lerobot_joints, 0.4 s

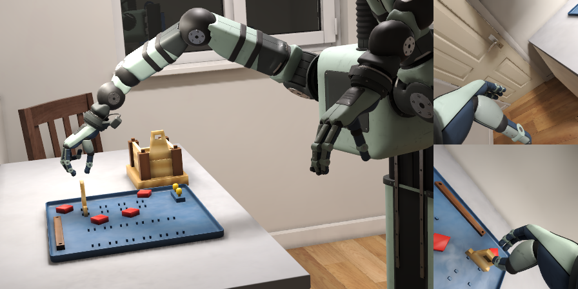R joints 124 14 -42 76 -34 -6 7, 588 -483 117, 0 1 -100, 96 -27 0, 20, tips 12 23 104, 20 56 105, 6 55 105, -8 34 55. L joints 156 -13 -59 121 -56 -13 -14, 437 352 266, 0 0 -100, -100 0 0, 81, tips 13 10 103, 18 -89 104, 3 -89 105, -11 -90 102. Torso joints 683. Base. Camera 1144 1218 554, -48 -85 -22, -86 50 -7
{"right_j1.pos": 123.5, "right_j2.pos": 14.1, "right_j3.pos": -41.7, "right_j4.pos": 76.5, "right_j5.pos": -33.7, "right_j6.pos": -6.4, "right_j7.pos": 6.9, "right_grip.pos": 25, "right_thumb_x.pos": 12.5, "right_thumb_y.pos": 22.9, "right_thumb_z.pos": 104.3, "right_index_x.pos": 20.1, "right_index_y.pos": 55.9, "right_index_z.pos": 105.5, "right_middle_x.pos": 5.5, "right_middle_y.pos": 55.3, "right_middle_z.pos": 104.9, "right_ring_x.pos": -8.3, "right_ring_y.pos": 33.9, "right_ring_z.pos": 55.5, "left_j1.pos": 155.7, "left_j2.pos": -13.1, "left_j3.pos": -59.0, "left_j4.pos": 120.7, "left_j5.pos": -56.0, "left_j6.pos": -12.6, "left_j7.pos": -13.6, "left_grip.pos": 100, "left_thumb_x.pos": 12.6, "left_thumb_y.pos": 10.3, "left_thumb_z.pos": 103.3, "left_index_x.pos": 17.7, "left_index_y.pos": -89.0, "left_index_z.pos": 104.3, "left_middle_x.pos": 3.4, "left_middle_y.pos": -89.5, "left_middle_z.pos": 105.3, "left_ring_x.pos": -10.5, "left_ring_y.pos": -90.1, "left_ring_z.pos": 102.1, "t1.pos": 682.7, "forward.pos": 0.0, "left.pos": 0.0, "turn_left.pos": 0.0}

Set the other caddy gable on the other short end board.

{"right_j1.pos": 120.9, "right_j2.pos": 15.0, "right_j3.pos": -40.6, "right_j4.pos": 75.8, "right_j5.pos": -32.9, "right_j6.pos": -4.5, "right_j7.pos": 6.7, "right_grip.pos": 25, "right_thumb_x.pos": 13.0, "right_thumb_y.pos": 23.1, "right_thumb_z.pos": 104.3, "right_index_x.pos": 19.7, "right_index_y.pos": 55.2, "right_index_z.pos": 104.7, "right_middle_x.pos": 5.6, "right_middle_y.pos": 55.4, "right_middle_z.pos": 104.9, "right_ring_x.pos": -8.3, "right_ring_y.pos": 33.9, "right_ring_z.pos": 55.6, "left_j1.pos": 155.6, "left_j2.pos": -13.1, "left_j3.pos": -59.0, "left_j4.pos": 120.6, "left_j5.pos": -56.0, "left_j6.pos": -12.6, "left_j7.pos": -13.6, "left_grip.pos": 100, "left_thumb_x.pos": 12.6, "left_thumb_y.pos": 10.3, "left_thumb_z.pos": 103.3, "left_index_x.pos": 17.7, "left_index_y.pos": -89.0, "left_index_z.pos": 104.3, "left_middle_x.pos": 3.4, "left_middle_y.pos": -89.5, "left_middle_z.pos": 105.3, "left_ring_x.pos": -10.5, "left_ring_y.pos": -90.1, "left_ring_z.pos": 102.1, "t1.pos": 682.7, "forward.pos": 0.0, "left.pos": 0.0, "turn_left.pos": 0.0}
